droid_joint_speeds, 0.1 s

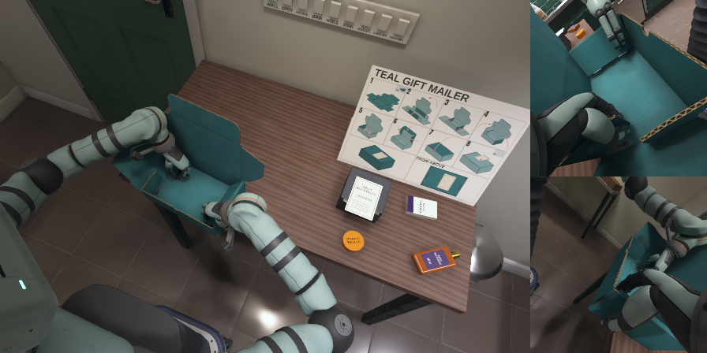R joints 54 53 -44 116 98 -75 9, 445 -92 838, -2 1 -100, 26 97 1, 47, tips 13 13 105, 18 70 105, 4 74 106. L joints 67 33 -41 76 110 -106 -2, 542 96 813, -17 24 -96, -12 96 26, 0, tips 15 -33 103, 17 -43 103, 5 -42 102. Torso joints 182. Base. Camera 176 -320 1686, 46 17 -87, 37 -93 2

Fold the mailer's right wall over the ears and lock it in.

[0.15, -0.05, -0.14, -0.12, 0.11, -0.19, -0.05, 0.55, 0.000, 0.036, 0.000, 0.000, 0.000, 0.000, 0.000, 0.000, 0.000, 0.00, 0.00, 0.00, 0.01, 0.00, 0.00, 0.00, 1.00, 0.000, 0.000, 0.000, 0.000, 0.000, 0.000, 0.000, 0.000, 0.000, 0.000, 0.000, 0.000, 0.00]
